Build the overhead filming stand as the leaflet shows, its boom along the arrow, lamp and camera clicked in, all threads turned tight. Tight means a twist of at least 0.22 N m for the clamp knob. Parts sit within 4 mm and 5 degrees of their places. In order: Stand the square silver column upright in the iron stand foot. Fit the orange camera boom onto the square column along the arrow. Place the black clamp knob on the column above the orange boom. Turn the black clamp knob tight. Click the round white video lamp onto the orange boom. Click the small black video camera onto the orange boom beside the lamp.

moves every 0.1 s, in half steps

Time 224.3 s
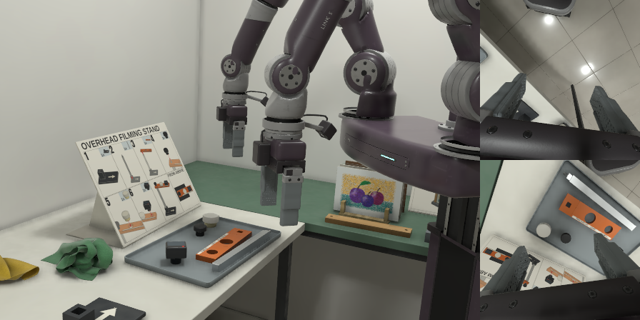C513 R502580604500600500525500403094e535464587 L520575462500600499525500403094e558459466

R502498498 L502498498
B504501500
B514504500
R500498498 B526509500
L494504494 B538513500
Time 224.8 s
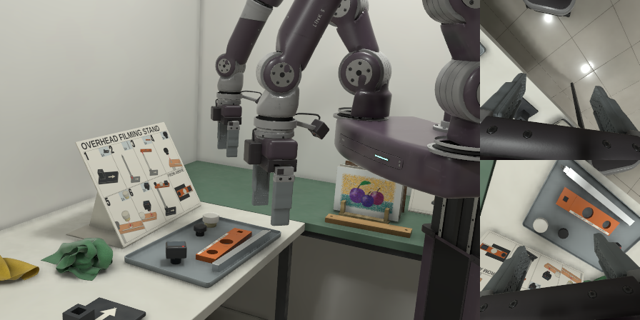C513 R496580601500600499525499403094e530464583 L514574458499600499525499403094e553459463

B548516500
B554518500
B557519500
B556518500
B551516500
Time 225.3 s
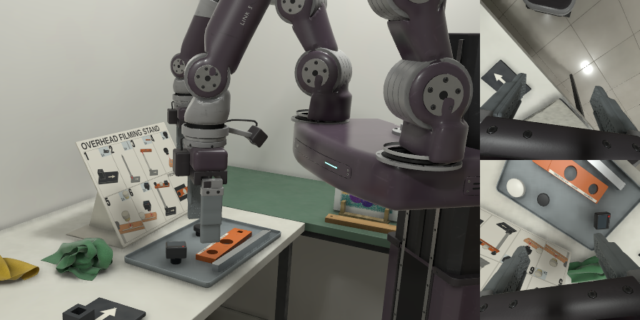C513 R469580583501600500525500403094e504464567 L486575441500600500525500403094e527459447

B544514500
B534511500
B522507500
hold
hold
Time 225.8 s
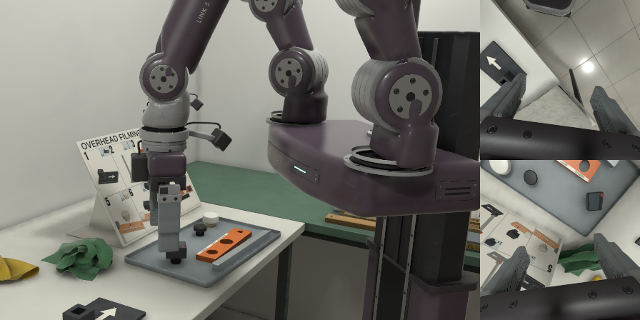C513 R458580576501600500525500403094e491464558 L475575433500600500525500403094e514459438

R508498504500502500460 B500500500
R506502500500512498460
R506508494498526496460
R514514492498540494481
R524516495496550494500
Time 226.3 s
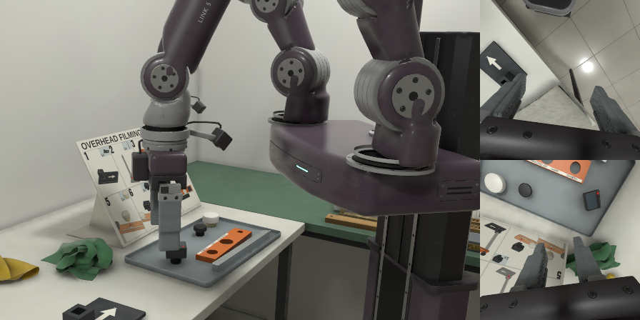C513 R460582576504600498502498400039e490465559 L475575434500600500525500403094e513459438

R530516497494554496500
R530514499494554496500
R524514497494552494500
R522514495494552494500
R520514495494554496500
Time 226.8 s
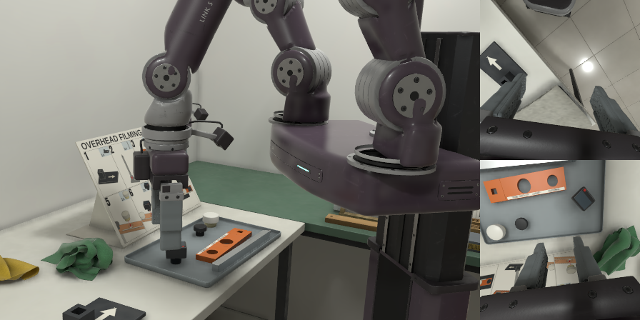C513 R467587575506599490453494412039e490468563 L475575434500600499525500403094e513459438

R520512495496554496500
R522510497498552494500
R520510497498552492500
R518510497496552490500
R518510497496552490500
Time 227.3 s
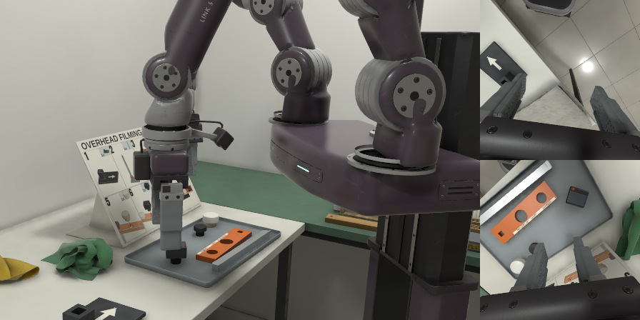C513 R472590574507598484416497446039e490470567 L476575434500600499525500403094e513459438

R518510497496550492500
R520512497496550492500
R522512497494552492500
R520512497494552492500
R520512497496550492500
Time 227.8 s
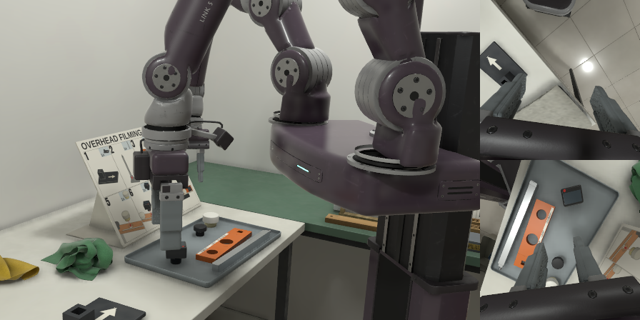C513 R476594574505597477400504492039e491473572 L476575434500600499525500403094e513459438

R520512497498550490500
R520512497498550488500
R522512495498548488500
R522512495498548488500
R520512497496548488500
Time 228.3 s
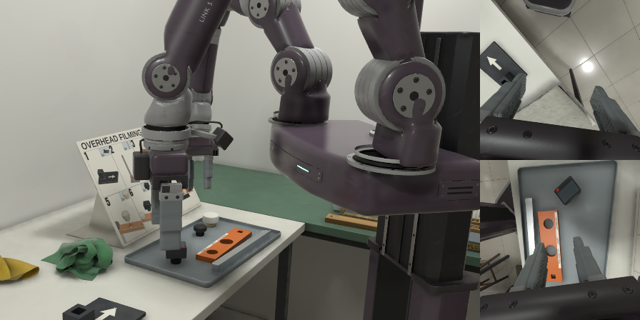C513 R481598573504596472409515538039e492476576 L475575434500600499525500403094e513459438

R520512497494548488500
R520512497494548490500
R520510497494550490500
R518510497492550490500
R520512497494548488500
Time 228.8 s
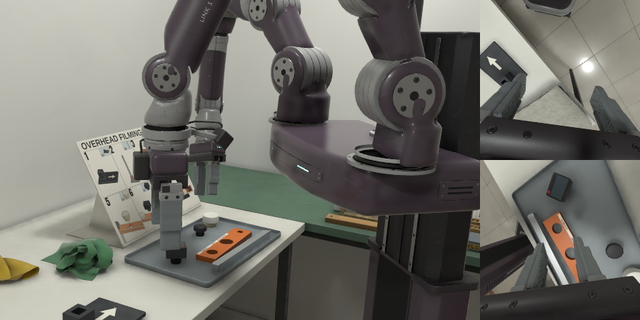C513 R486602572500594465438527573039e495480581 L475575434500600499525500403094e513459438

R520512497498548486500
R520512497499550484500
R520512497497550482500
R520512497495548484500
R520512497495548484500
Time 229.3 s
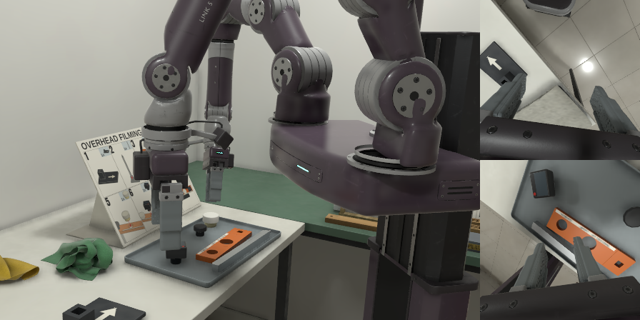C513 R491606572498592462482537591039e497484586 L475575434500600499525500403094e513459438

R520512497493550484500
R520512495490550486500
R520512497492550486500
R520514497492550486500
R520514497495550484500
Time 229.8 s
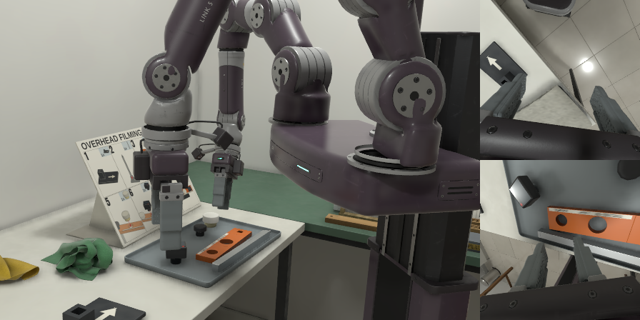C513 R496610571491590457531543584039e502489593 L476575434500600499525500403094e513459438

R520512497495550480500
R520512497495548480500
R518512499493548482500
R516510499491548482500
R516510499489548482500
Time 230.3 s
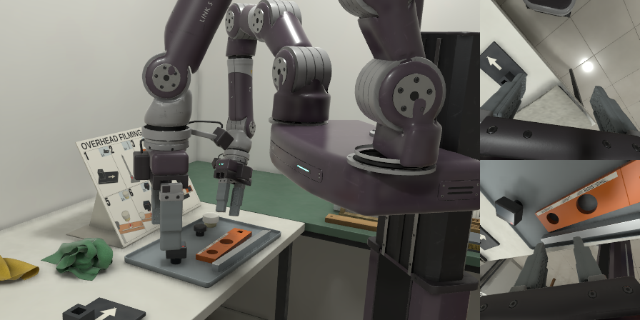C513 R500613571488588455573539556039e507493598 L476575434500600499525500403094e513459438

R516510497487548484500
R516510497486548486500
R516510497491546484500
R516510499495544482500
R516510497495542480500
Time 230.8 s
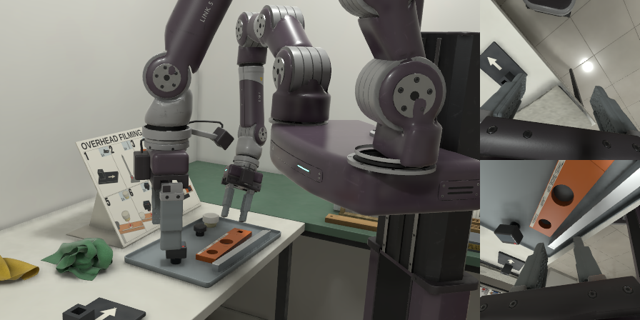C513 R504617571481586453595529515039e513498602 L476575434500600499525500403094e513459438

R516510497493540480500
R518512499493540482500
R518512499491540484500
R518512497489538484500
R518512497486538486500
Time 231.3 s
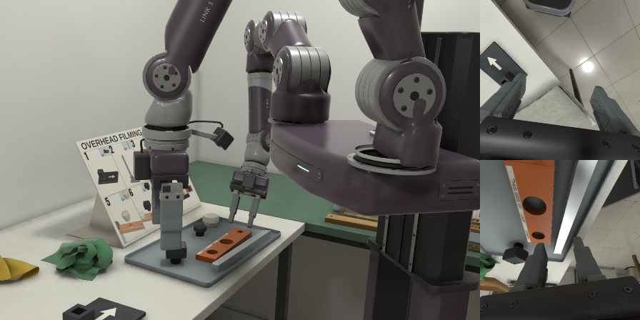C513 R508620570478585453596512476039e519502606 L476575434500600499525500403094e513459438

R518512497486538488500
R518512497486538488500
R514510498488530492500
R510506498490520496500
R506502498494510498500
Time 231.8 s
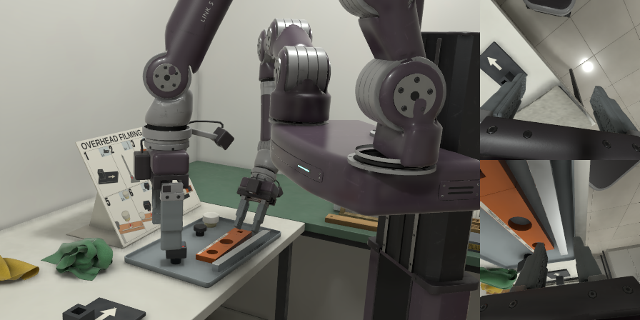C513 R512623570471581450587500450039e528508609 L476575434500600499525500403094e513459438

R502498498500504498500
R500498498
hold
R500500500500500500489
R502506502
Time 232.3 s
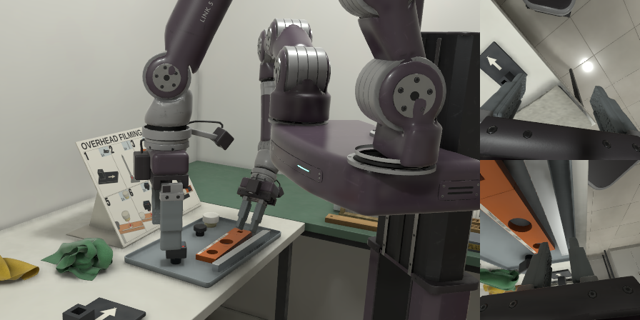C513 R512623570471582450586500449028e528508609 L476575434500600499525500403094e513459438

R502512504
R500520502
R500530502
R502540500
R502542500
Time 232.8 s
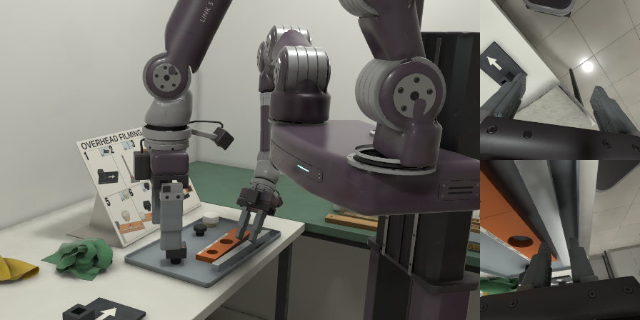C513 R512632571471582450586500449028e528515610 L476575434500600499525500403094e513459438

R500534498
R500522498
hold
R502500500
R502498500
hold
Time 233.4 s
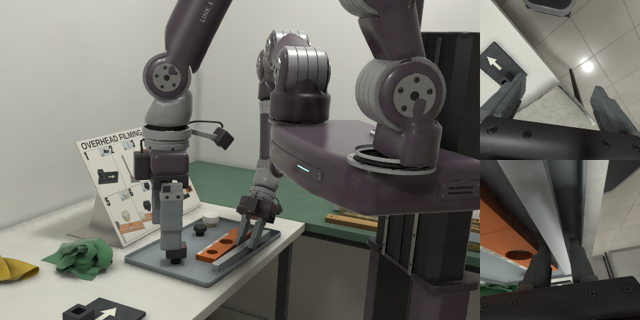C513 R512636571471582450586500449028e528521610 L476575434500600499525500403094e513459438

R500498498500500502472
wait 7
R502498498
hold
hold
hold
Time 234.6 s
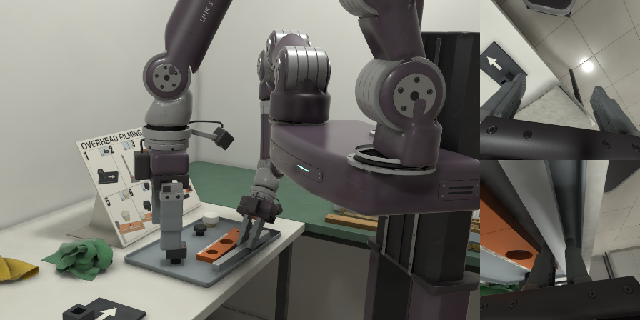C513 R512636571470582450586500449019e528521610 L476575434500600499525499403094e513459438

R500494498500500500500 L502496498
R500482498e498484502 L502484498e500486500
R502468498e500470502 L500470498e498470500
R502454498e500458500 L500456498e500458500
R502444498e500446500 L502446498e506452500
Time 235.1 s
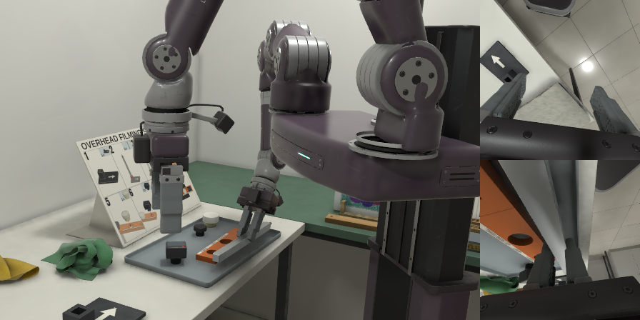C513 R512630571470582450586500449019e528515611 L476568434500600499525499403094e514453438

R502446498e500448500 L502448498e506452500
R500454498e500458500 L502456498e500458500
R500458498e498460500 L502460498e498460500
R500458498e500460500 L500458498e498458500
R502454498e500456500 L500456498e500456500
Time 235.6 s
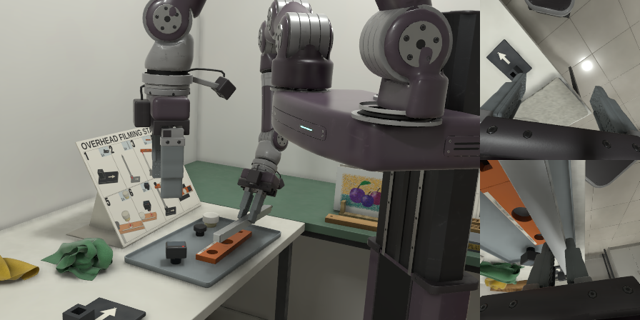C513 R512616571470582450586500449019e528502610 L476555434500600499525499403094e514441438

R502454498e500456500 L502456498e500458500
R502462498e500464500 L502464498e496462500
R500476500e498478500 L502478498e490474500
hold
R500498498
